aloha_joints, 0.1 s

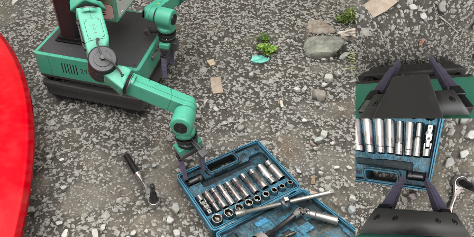R joints 38 52 -51 62 66 -63 -133, 494 -451 70, 15 1 -99, -69 -71 -11, 56. L joints 45 23 -92 125 45 -97 99, 269 -23 137, 0 0 -100, 0 -100 0, 80. Torso joints 100. Camera 715 -1266 1132, -23 68 -70, 96 29 -2
[0.787, 0.406, -1.607, 2.177, 0.780, -1.692, 1.736, 1.00, 0.661, 0.913, -0.894, 1.081, 1.157, -1.095, -2.315, 0.70, 0.100]

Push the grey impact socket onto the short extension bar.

[0.787, 0.406, -1.607, 2.177, 0.780, -1.692, 1.736, 1.00, 0.677, 0.858, -0.907, 0.992, 1.148, -1.069, -2.342, 0.70, 0.100]
